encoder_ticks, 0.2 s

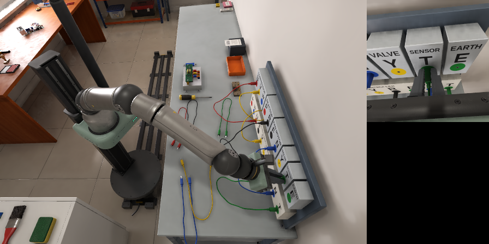R joints 2 57 1 54 -126 -32 -70, 884 70 1040, 70 41 -58, 51 -86 0, 11. Torso joints 531. Base. Camera 809 -284 1710, -39 48 -79, 84 53 -10
2073,2692,2058,2660,613,1686,1253,11,531,0,0,2048

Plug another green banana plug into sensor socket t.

2075,2694,2065,2659,619,1692,1243,0,531,0,0,2048
